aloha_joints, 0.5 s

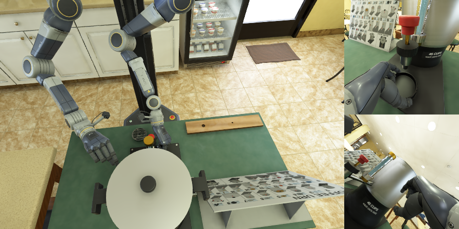R joints 63 43 -107 80 27 19 5, 569 -82 186, 68 41 -61, 40 49 77, 27, tips 15 18 124, 15 76 125, 6 43 74, -10 40 66, -22 39 60. L joints 95 -53 -49 80 -150 13 141, 480 56 27, 43 -42 -80, -70 -72 0, 53, tips 15 -2 124, 15 -95 126, 6 -45 63, -10 -43 56, -22 -42 51. Torso joints 649. Base. Camera 830 113 807, -59 4 -81, 10 100 -2
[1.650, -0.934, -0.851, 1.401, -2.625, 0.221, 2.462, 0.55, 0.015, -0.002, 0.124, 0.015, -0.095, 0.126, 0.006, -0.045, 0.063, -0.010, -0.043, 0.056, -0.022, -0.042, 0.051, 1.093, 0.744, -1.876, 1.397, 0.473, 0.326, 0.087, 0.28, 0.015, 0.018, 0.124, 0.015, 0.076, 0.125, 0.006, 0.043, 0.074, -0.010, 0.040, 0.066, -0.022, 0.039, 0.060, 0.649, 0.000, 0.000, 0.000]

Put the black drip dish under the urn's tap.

[1.649, -0.924, -0.854, 1.391, -2.617, 0.216, 2.462, 0.39, 0.015, -0.011, 0.124, 0.015, -0.086, 0.127, 0.006, -0.045, 0.063, -0.010, -0.042, 0.056, -0.021, -0.041, 0.051, 1.092, 0.744, -1.875, 1.396, 0.473, 0.326, 0.087, 0.28, 0.015, 0.017, 0.124, 0.015, 0.076, 0.125, 0.006, 0.043, 0.073, -0.010, 0.040, 0.066, -0.022, 0.040, 0.059, 0.649, 0.000, 0.000, 0.000]
